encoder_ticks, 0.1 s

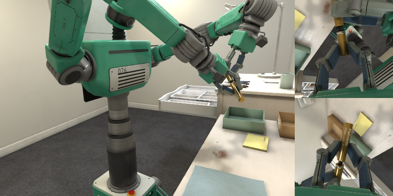R joints 140 17 34 109 -103 -3 3, 577 -58 249, 52 57 -64, -76 -4 -64, 17. L joints 108 -1 84 46 129 103 19, 546 -12 296, -33 -17 -93, -48 -82 32, 17. Torso joints 238. Base. Camera 700 -732 387, -55 80 -24, 83 56 -4
3641,2245,2439,3290,878,2014,2078,17,3282,2034,3008,2570,3513,3225,2268,17,238,0,0,2048

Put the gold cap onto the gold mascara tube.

3641,2245,2439,3291,878,2014,2078,0,3280,2030,3008,2564,3511,3222,2265,0,238,0,0,2048
